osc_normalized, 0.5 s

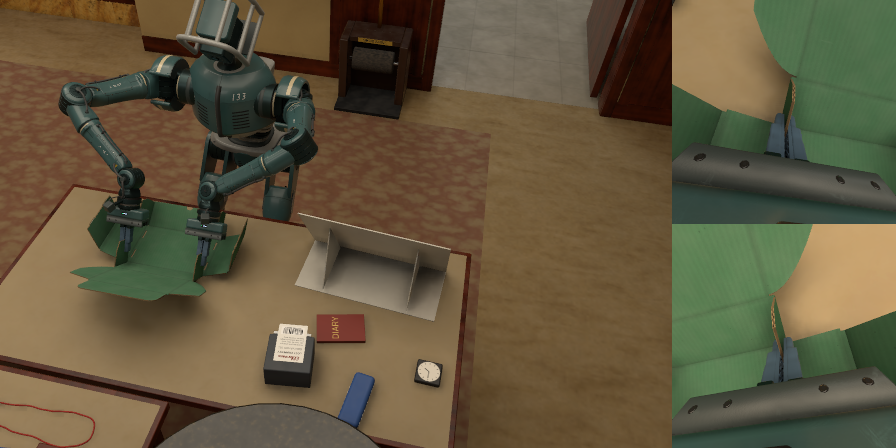R 575 -152 57, 58 2 -82, 4 -100 0, 2. L 565 87 56, 69 3 -73, 4 -100 0, 2. Base. Camera 1647 741 1470, -68 -16 -72, -25 97 2

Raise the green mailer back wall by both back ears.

[-0.088, -0.013, -0.030, 0.018, -0.383, 0.001, 0.75, -0.084, -0.011, -0.038, 0.006, -0.391, -0.016, 1.00, 0.000, 0.000, 0.000]
